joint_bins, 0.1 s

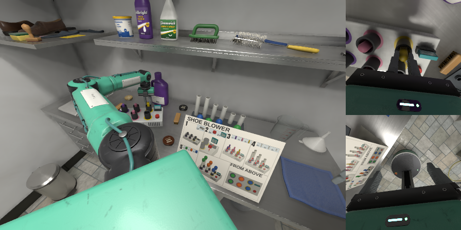R joints 111 25 -92 106 -70 91 -99, 500 -38 358, 0 0 -100, 0 -100 0, 110. L joints 94 111 -103 77 91 -80 34, 242 851 136, -1 0 -100, 92 -39 -1, 20. Torso joints 762. Base. Head 65 40. Camera 90 80 662, 32 69 -65, 91 -42 0

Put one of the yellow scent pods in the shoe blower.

128 128 128 128 128 128 128 255 128 128 126 128 129 131 128 0 128 128 128 128 128 128
